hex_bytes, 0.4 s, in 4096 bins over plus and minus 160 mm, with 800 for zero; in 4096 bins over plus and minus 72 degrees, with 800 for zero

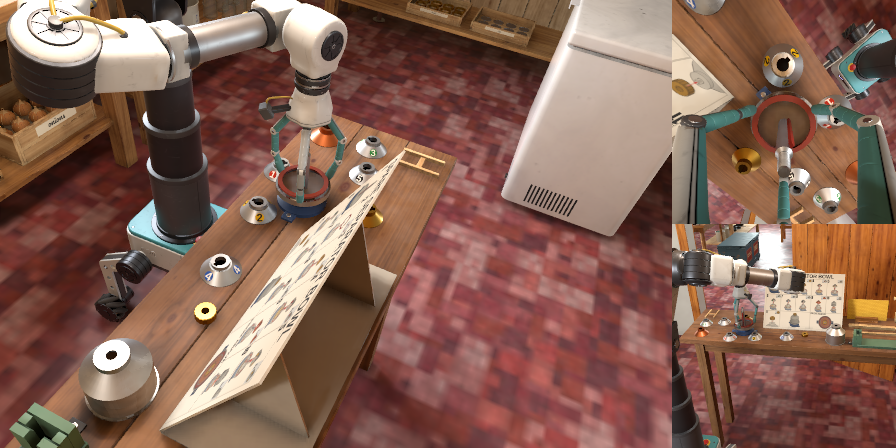R 10 658 785, 0 100 0, 8 0 100, 93, tips 0 -53 199, 46 26 200, -46 26 199. Base. Camera 715, 8 70 71, 99 -11 0

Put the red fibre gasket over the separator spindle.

8008008008008008006D380078480388E84D80D77085F803800800800
